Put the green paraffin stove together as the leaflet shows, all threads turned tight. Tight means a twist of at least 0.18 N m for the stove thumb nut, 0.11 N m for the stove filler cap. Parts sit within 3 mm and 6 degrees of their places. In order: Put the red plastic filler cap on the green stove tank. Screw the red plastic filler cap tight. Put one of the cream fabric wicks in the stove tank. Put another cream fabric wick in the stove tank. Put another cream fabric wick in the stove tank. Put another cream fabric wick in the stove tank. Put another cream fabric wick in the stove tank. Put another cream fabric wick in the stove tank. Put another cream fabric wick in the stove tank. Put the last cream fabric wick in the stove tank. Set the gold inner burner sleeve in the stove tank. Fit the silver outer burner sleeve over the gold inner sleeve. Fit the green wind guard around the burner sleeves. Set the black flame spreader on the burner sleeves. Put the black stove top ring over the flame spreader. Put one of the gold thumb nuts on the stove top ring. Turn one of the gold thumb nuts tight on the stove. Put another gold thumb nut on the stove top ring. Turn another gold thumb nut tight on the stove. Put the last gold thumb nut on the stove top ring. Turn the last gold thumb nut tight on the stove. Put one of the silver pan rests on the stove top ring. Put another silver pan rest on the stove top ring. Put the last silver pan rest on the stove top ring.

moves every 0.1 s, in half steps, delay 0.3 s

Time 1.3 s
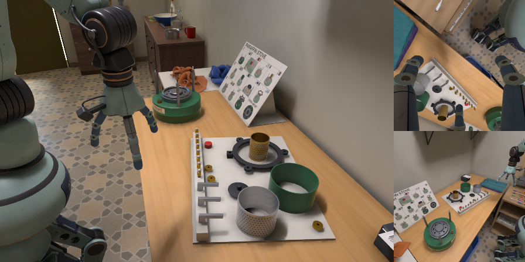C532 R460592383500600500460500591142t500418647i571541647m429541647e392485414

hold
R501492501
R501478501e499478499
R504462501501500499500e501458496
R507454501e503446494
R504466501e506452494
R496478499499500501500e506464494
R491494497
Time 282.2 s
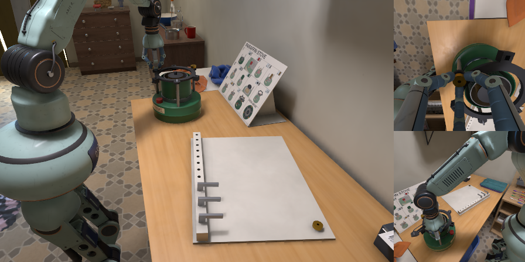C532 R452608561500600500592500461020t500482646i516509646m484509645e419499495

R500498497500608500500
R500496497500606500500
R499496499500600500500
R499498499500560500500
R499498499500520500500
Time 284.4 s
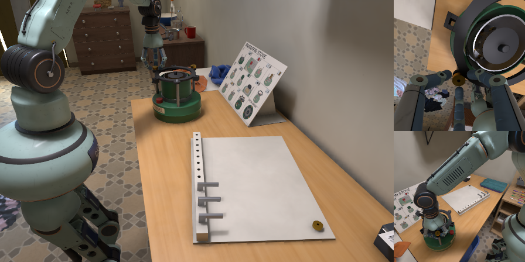C532 R452607561500600500522500403035t500474646i522513646m478513646e419498495

R500500500500390500500
R500500500500390500500
R500500500500388500500
R500500500500390500500
R500500500500390500500
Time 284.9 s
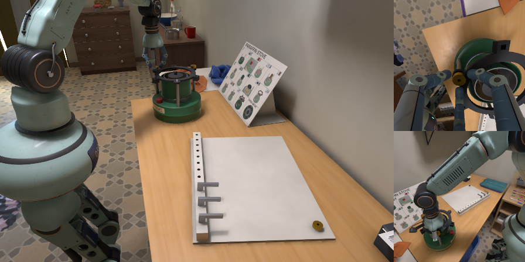C532 R452607561500600500592500460037t500474646i523513646m477513647e419498495

R500500500500390500500
R500500500500390500500
R500500500499388499500
R500500500499390499500
R500500500500388500500
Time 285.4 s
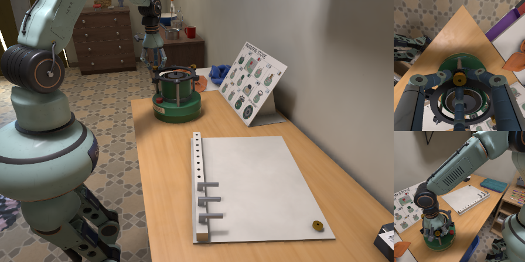C532 R452607561500600500581500559037t500474646i523513646m477513647e419498495

R500500500500390500500
R500500500500390500500
R500500500500390500500
R500500500500390500500
R500500500499390499500
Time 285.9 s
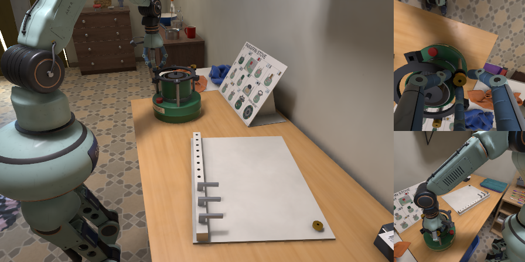C532 R452607561500600500479500598037t500474646i523513646m477513647e419498495

R500500500499388499500
R500500500500388500500
R500500500500392500500
R500500500500388500500
R500500500500388500500
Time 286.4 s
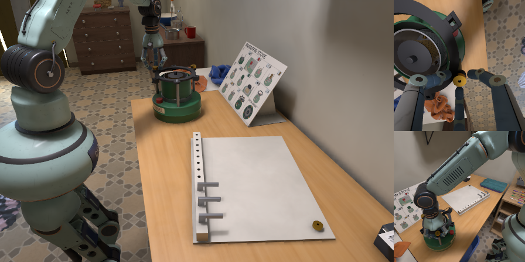C532 R452607561500600500405500531037t500474646i523513646m477513647e419498495

R500500500500390500500
R500500500500398500500
R500500500500438500500
R500500500500476500500
hold
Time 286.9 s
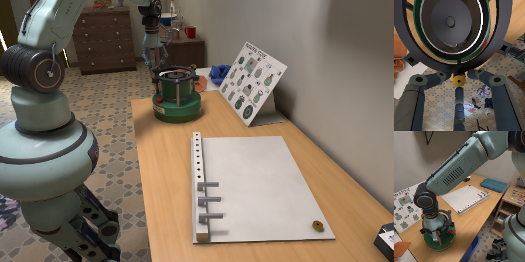C532 R452607561500600500425500434037t500474646i523513646m477513647e419499495

hold
Rt500504500i496498500m504497500
hold
Ri496498500m505497500
Rt500504501i496498500m505498500
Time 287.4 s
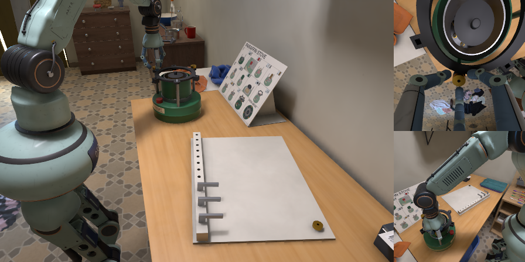C532 R452607561500600500439500421035t500474646i522513646m478513647e419499495

hold
Rt500501500i498499499m502499499
Rt500504497i493496497m508495496
Rt500505497
Rt500507497i492495496m510494495
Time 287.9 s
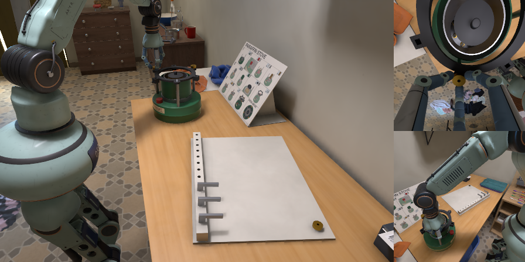C532 R452608561500600500439500421023t500480646i516509646m483510646e419499495

R500500500t500508496i490494494m512493493
R500500500500508500500t500509496i489494494m514492493
R500500500500544500500i489494494
R500500500500582500500m513492493
R500500500500600500500
R501500499500602500500t500510495i487493493m514491492
R501500499500604500500t500512495i485492492m516489491
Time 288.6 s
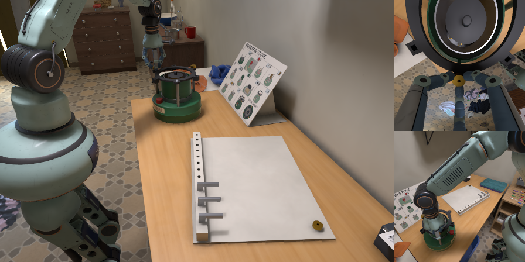C532 R452608561500600500417500444021t500481645i516508645m484510646e419499495

R501500499500604500500t500513494i483491490m518488489
R501500499500604500500
R501500499500602500500
R501500499500602500500
R501500499500606500500
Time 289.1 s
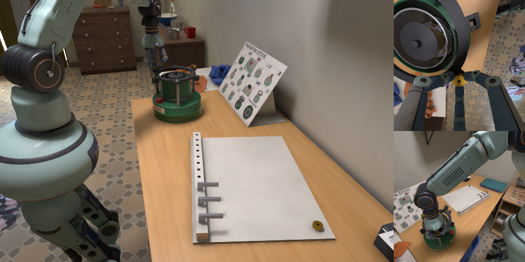C532 R452608561500600500404500528020t500481645i516508645m484510646e419498495

R501500499500606500500
R501500499500604500500
R501500499500602500500
R501500499500604500500
R500500497501604501500
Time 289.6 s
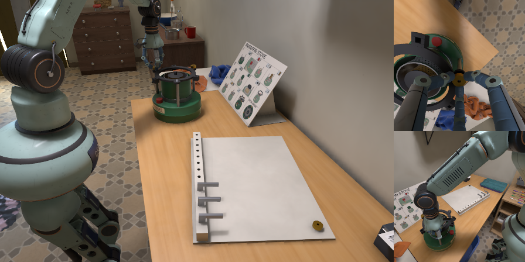C532 R452608561500600500478500598020t500481645i516509645m485510646e419498495

R500500497501604501500
R500500497499604501500i482492490m517487489
R500500497499604501500
R500500497500604500500
R500500497500604500500
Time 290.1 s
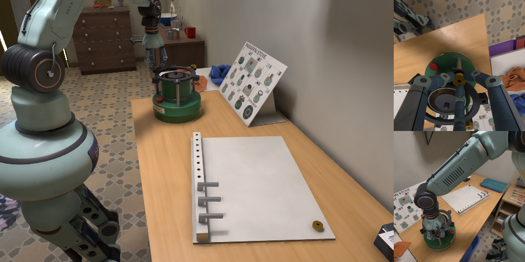C532 R452608561500600500569500572020t500481645i516509645m485510646e419499495

R500500497500602500500
R500500497500602500500
R499500499500604500500
R499500499500604500500
R499500499500602500500
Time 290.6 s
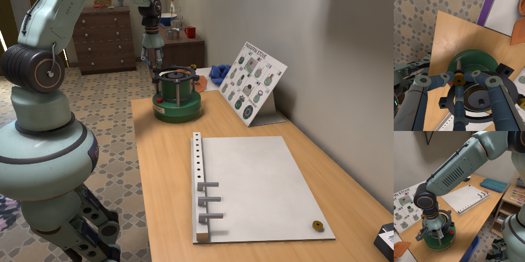C532 R452608561500600500600500494020t500481645i516509645m485509646e419499495

R499500499500604500500
R499500499500602500500
R500500500500602500500
R500500500500602500500
R500500500500596500500
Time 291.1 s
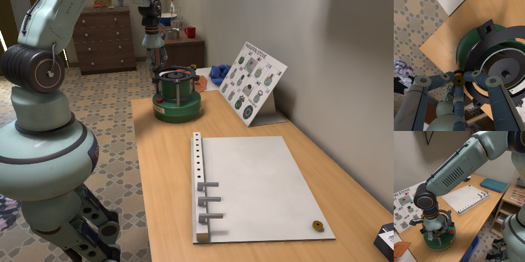C532 R452608561500600500541500409020t500481645i515509645m484509646e419499495

R500500500500560500500
R500500500501522499500
Rt500510495i486493492m515490491
R500500500500500500500t500507497i489495495m512492494
Rt500506497i491496496m509494495
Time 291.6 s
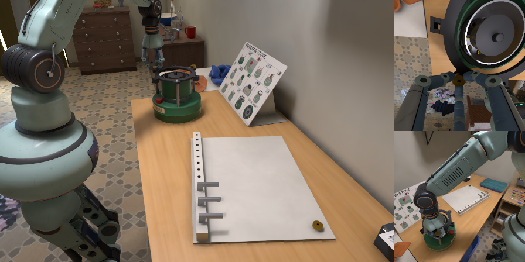C532 R452608561500600500477500403020t500481645i515509645m484509646e420499495

R500498500t500502499i497499499m503498499
Rt500499500i501501500m499500500
Rt500497500i503502500m498501500
Rt500496500i503502500m497502500
hold
Rt500499500i502501500m497502500
Rt500499500i503502500m497502500
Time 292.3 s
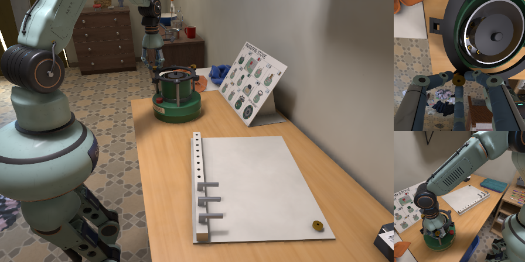C532 R452608561500600500477500403026t500478646i518510645m482510646e419498495

R500500500500492500500t500499501i503502501m497502500
R500500500500456500500t500498501
R500500500500418500500i502501501
R500500500500402500500
R500500500500398500500
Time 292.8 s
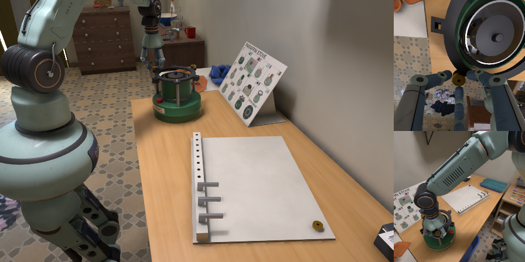C532 R452608561500600500491500400035t500475646i522513646m478513646e419498495

R500500500500398500500
R500500500500398500500
R500500500500396500500
R500500500500396500500
R500500500500396500500
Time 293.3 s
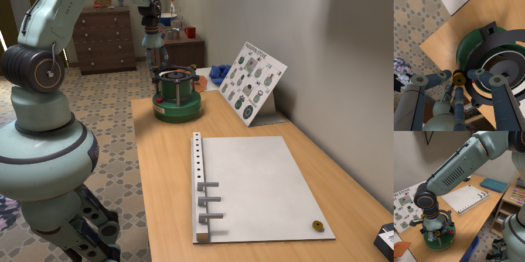C532 R452608561500600500576500435036t500474647i523513646m477513646e419498495

R500500500500398500500
R500500500500396500500
R500500500500398500500
R500500500499396499500
R500500500499394499500
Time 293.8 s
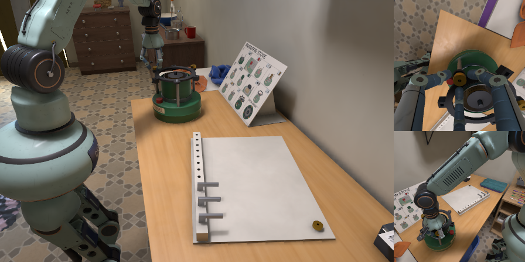C532 R452608561500600500596500526036t500474647i523513646m477513646e419498495

R500500500500398500500
R500500500500398500500
R500500500500398500500
R500500500500398500500
R501500501500396500500
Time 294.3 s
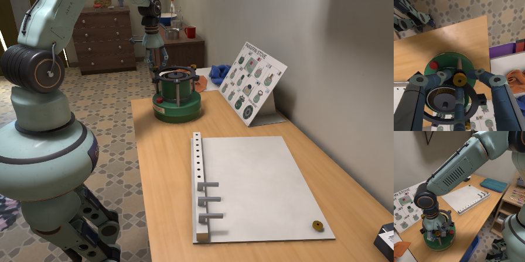C532 R452608561500600500532500595036t500474647i523513646m477513646e419498495

R501500501500396500500
R500500500499396499500
R499500499499396499500
R500500500500396500500
R500500500500396500500
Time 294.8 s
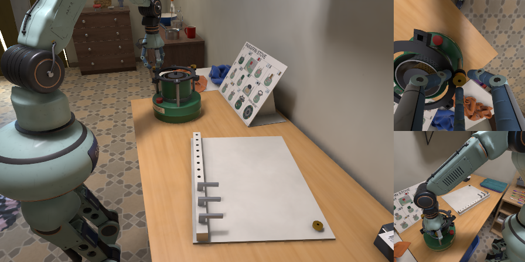C532 R452608561500600500447500585036t500474647i523513646m477513646e420499495

R500500500500398500500
R500500500500396500500
R500500500500396500500
R500500500500396500500
R500500500500398500500
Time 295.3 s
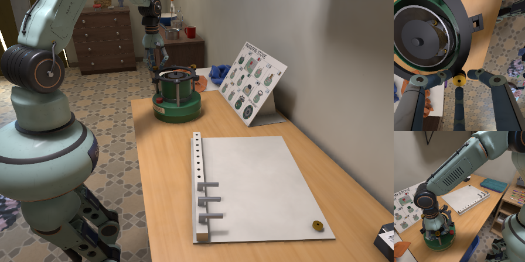C532 R452608561500600500400500494036t500474647i523513646m477513646e419499495

R500500500500406500500
R500500500501438499500
hold
hold
hold
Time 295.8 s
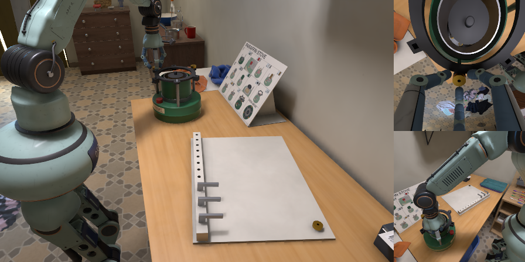C532 R452608561500600500438500422036t500474647i523513646m477513646e419499495

Rt500505500i496498500m504498500
hold
Rt500505500i496498500
Rt500504500i496497500m504498500
Rt500501500i498499500m501499500
Rt500506497i492495496m507496496
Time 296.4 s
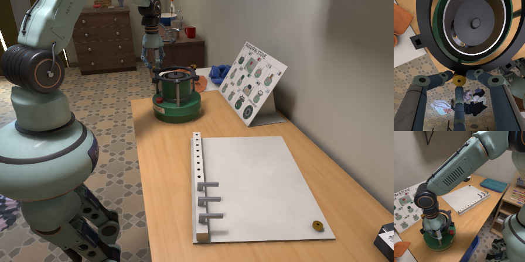C532 R452608561500600500439500421028t500479647i519511647m481511646e419498495

Rt500512494i486492492m514492492
Rt500516492i481489489m519489489
Ri483490490m517490491
Rt500514493
R500500500500522500500
R500500500500564500500
R500500500500594500500
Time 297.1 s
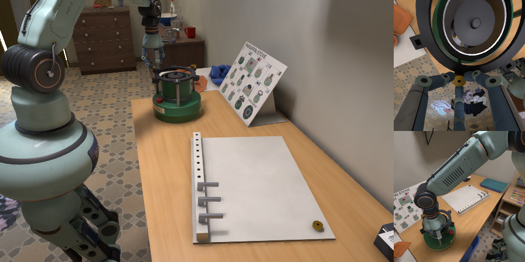C532 R452608561500600500438500421021t500482645i515509645m484509645e419498495

R500500500499602501500
R500500500499602501500
R501500499500602500500
R500500497500604500500
R500500500500606500500
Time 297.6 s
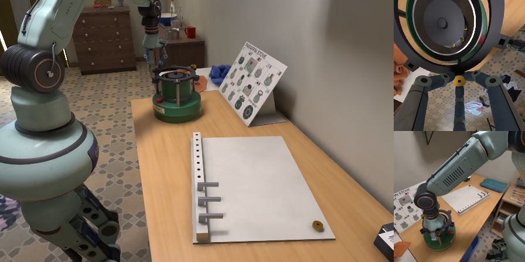C532 R452608561500600500402500480020t500482645i516508645m484510645e420499495

R500500500500604500500
R500500500500604500500
R500500500500602500500i482491490m515488491
R501500499500602500500
R501500499501604501500
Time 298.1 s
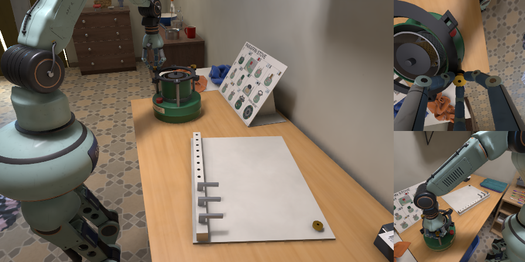C532 R452608561500600500428500570020t500482645i516508645m485510645e419499495

R501500499501604501500
R501500499500604500500
R500500500500604500500
R500500500500604500500
R501500499500604500500
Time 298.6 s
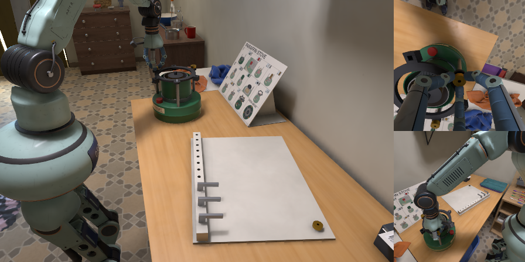C532 R452608561500600500507500600020t500482645i516509645m484510645e420499495

R501500499500602500500
R501500499500604500500
R501500499500602500500
R501500499501604501500
R501500499501604501500
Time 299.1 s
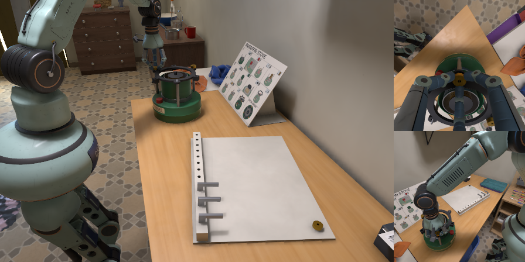C532 R452608561500600500591500541020t500482645i516509645m484509645e419499495

R501500499500604500500
R500500500500604500500
R499500499500604500500
R500500500500606500500
R500500500500602500500
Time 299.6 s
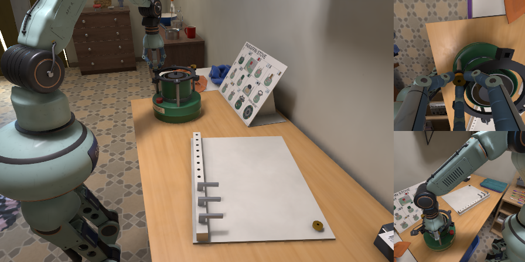C532 R452608561500600500585500448020t500482645i516508645m484509645e420499495

R500500500500602500500
R500500500500604500500
R500500500500578500500
R500500500500538500500
hold
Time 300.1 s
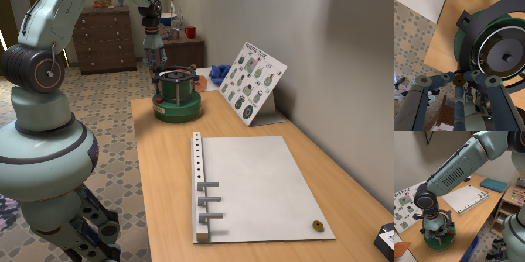C532 R452608561500600500513500401020t500482645i516509645m484509645e420499495

hold
Rt500511495i487494493m512491493
Rt500504499i495498498m504497498
R499498499t500499500i501500500m499500500
Rt500497500i503501500m497501500
R500500500t500496500i503502500m496502500
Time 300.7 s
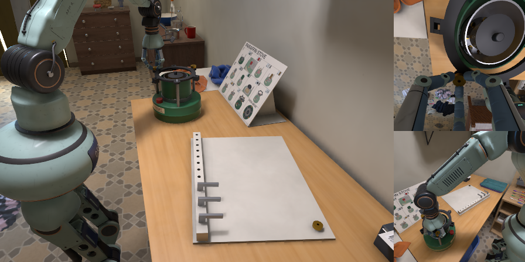C532 R452608561500600500478500403021t500481646i516509645m484509645e420499495

Rm497502500
Rt500498500i502502500
Rt500498500i502502501m498501501
R500500500500494500500t500498500i503502501m498501501
R500500500500454500500m498501501
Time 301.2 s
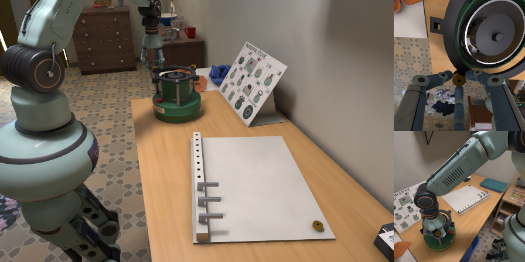C532 R452608561500600500478500403030t500477646i520511646m480511645e419499495

R500500500500412500500t500498500
R500500500500394500500i501501500m499501500
R500500500500388500500
R500500500500390500500
R500500500500388500500
